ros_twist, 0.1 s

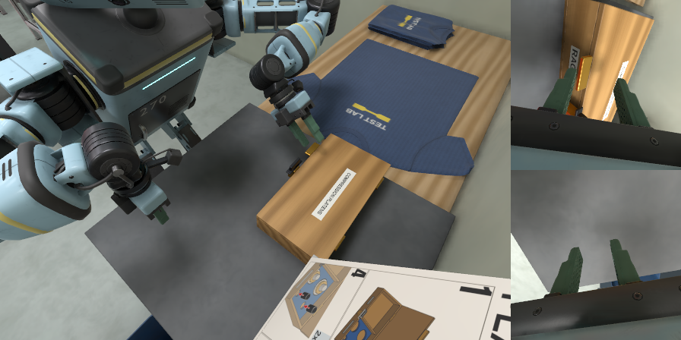R 383 -258 953, 0 0 -100, 100 -1 0, 36. L 529 143 943, 77 -2 -64, 64 -2 77, 49. Base. Camera 718 -310 1464, -38 44 -81, 77 63 -2

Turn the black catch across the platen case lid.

right_twist: {linear: {x: 0.000, y: 0.000, z: 0.000}, angular: {x: 0.00, y: 0.00, z: 0.00}}
right_gripper: {position: 0.036}
left_twist: {linear: {x: 0.005, y: -0.056, z: 0.159}, angular: {x: 0.00, y: 0.29, z: -0.01}}
left_gripper: {position: 0.044}
cmd_vel: {linear: {x: 0.000, y: 0.000}, angular: {z: 0.00}}
